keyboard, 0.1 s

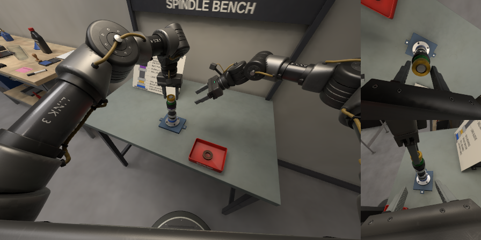R 87 395 518, -76 64 10, 13 0 99, 72. L -48 409 535, 0 100 0, -98 0 18, 51. Camera 624, 0 74 67, 100 0 0

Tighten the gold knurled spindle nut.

L> q11 x1
